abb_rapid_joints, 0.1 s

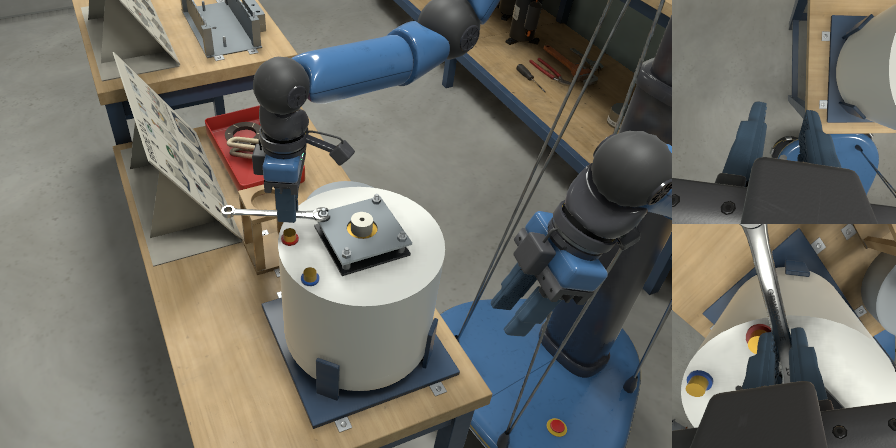R joints -7 32 67 0 -99 44, 622 -148 1003, 1 0 -100, -60 -80 -1, 13. L joints 6 6 118 9 -104 -21, 518 228 1082, 36 -12 -93, -32 -95 0, 30. Torso joints 836. Base. Camera 955 526 1691, -38 -61 -69, -85 52 1
T_ROB_R: MoveAbsJ [-7.0,32.0,67.4,0.2,-99.0,44.1], vmax, fine, tool0;
T_ROB_R: g_MoveTo 13.4;
T_ROB_L: MoveAbsJ [6.1,6.0,118.0,9.5,-103.5,-21.0], vmax, fine, tool0;
T_ROB_L: g_MoveTo 29.8;
Set_torso [835.9];
Set_base [0.0,0.0,0.0];

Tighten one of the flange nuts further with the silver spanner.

T_ROB_R: MoveAbsJ [-6.8,30.9,69.3,-0.2,-100.0,49.0], vmax, fine, tool0;
T_ROB_R: g_MoveTo 0.1;
T_ROB_L: MoveAbsJ [6.0,5.8,118.5,9.4,-103.6,-20.9], vmax, fine, tool0;
